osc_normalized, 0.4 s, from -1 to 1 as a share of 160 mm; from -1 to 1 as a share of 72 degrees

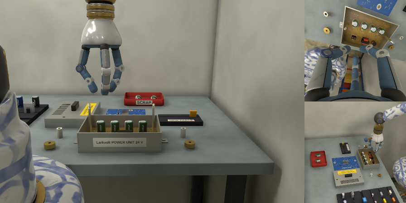R 387 -19 146, -5 -3 -100, 6 -100 2, 27, tips 0 -22 147, 19 11 146, -19 11 147. Base. Camera -151 -278 274, 93 25 -26, 26 -97 2

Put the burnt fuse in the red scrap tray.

[-0.072, 0.002, -0.217, -0.033, 0.001, -0.461, 0.61, 0.000, 0.000, 0.000, 0.000, 0.000, 0.000, 0.000, 0.000, 0.000, 0.000, 0.000, 0.000]
